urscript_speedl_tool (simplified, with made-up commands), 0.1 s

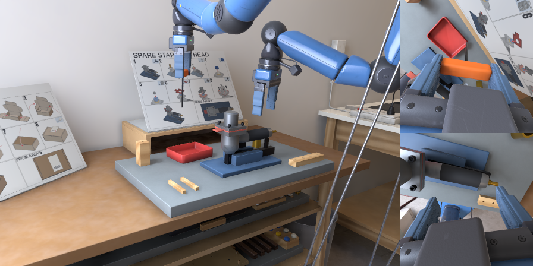R 205 209 1066, -5 100 5, 54 -2 84, 93. L -54 118 1179, -1 100 1, 22 -1 97, 75. Base. Camera 419, 1 27 96, 100 -2 0

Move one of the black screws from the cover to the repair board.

right: speedl(in_tool([0.073, -0.219, 0.024, 0.05, -0.19, -0.61]), a=5)
right: rq_move(100)
left: speedl(in_tool([0.043, -0.161, 0.043, -0.04, 0.14, 0.63]), a=5)
left: rq_move(78)
set_base([0.000, 0.000, 0.00])
